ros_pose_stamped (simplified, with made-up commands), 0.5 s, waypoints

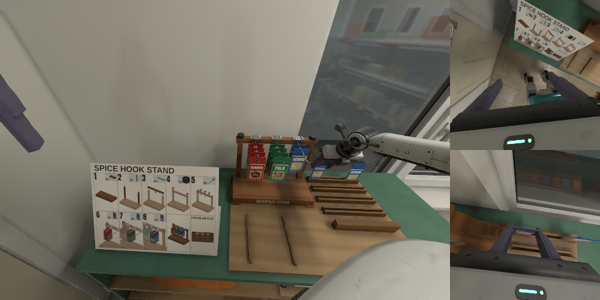R 405 -707 893, 41 -26 -87, -54 -84 0, 58. L 414 150 1279, 0 0 -100, 0 -100 0, 128. Base. Head -30 36. Camera 146 -44 1385, 70 -41 -59, -50 -87 0
right_pose: {position: {x: 0.4053, y: -0.7065, z: 0.8925}, orientation: {x: 0.929, y: -0.271, z: 0.242, w: 0.070}}
right_gripper: {position: 0.0577}
left_pose: {position: {x: 0.4140, y: 0.1504, z: 1.2788}, orientation: {x: -1.000, y: 0.000, z: 0.000, w: 0.000}}
left_gripper: {position: 0.1280}
base: {forward: 0.0000, left: 0.0000, turn_left: 0.000}
head: {pan: -0.525, tilt: 0.628}

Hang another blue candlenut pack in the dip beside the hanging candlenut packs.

right_pose: {position: {x: 0.3705, y: -0.6500, z: 0.9524}, orientation: {x: 0.929, y: -0.271, z: 0.243, w: 0.070}}
right_gripper: {position: 0.0537}
left_pose: {position: {x: 0.4138, y: 0.1505, z: 1.2788}, orientation: {x: -1.000, y: 0.000, z: 0.000, w: 0.000}}
base: {forward: -0.0002, left: 0.0000, turn_left: 0.000}
head: {pan: -0.523, tilt: 0.628}
